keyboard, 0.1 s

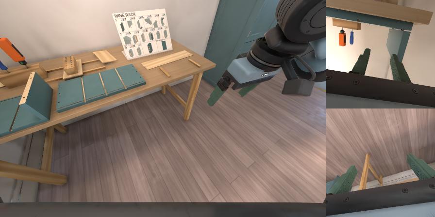R 197 229 239, -6 99 16, -94 -1 -35, 110. L -840 339 42, -49 13 86, -87 -7 -49, 45. Base. Head 0 50. Camera 418, 0 77 64, 100 0 0

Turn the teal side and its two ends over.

L> a12 f3 s7 i3 q1
